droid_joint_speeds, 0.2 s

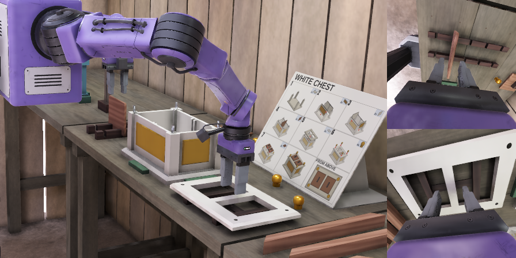R joints 110 65 42 107 -71 -69 55, 454 -348 881, 0 0 -100, -3 100 0, 52. L joints 99 83 71 114 -63 -97 -27, 433 383 974, 0 0 -100, 100 3 0, 36. Torso joints 820. Base. Camera -353 -1617 1417, 46 85 -26, 88 -47 5

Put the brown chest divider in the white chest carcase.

[0.00, 0.00, 0.00, 0.00, 0.00, 0.00, 0.00, 0.44, -0.10, -0.04, -0.07, -0.05, -0.16, 0.21, -0.09, 0.62, 0.000, 0.000, 0.000, 0.00]
